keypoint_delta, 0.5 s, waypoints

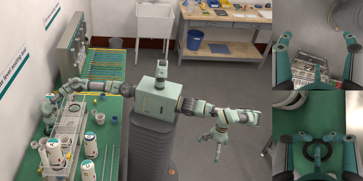R -582 1445 1296, 4 99 13, 71 7 -70, 30, tips 0 -23 133, 20 11 132, -20 11 132. L 471 1057 835, 0 100 0, -81 0 58, 142, tips 0 82 147, 71 -41 147, -71 -41 147. Base. Camera 1447, 3 63 78, 100 -5 0

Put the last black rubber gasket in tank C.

R500502500508500493493498508t500506500i495497500m505497500 L500500500500500500500500500 B500500500
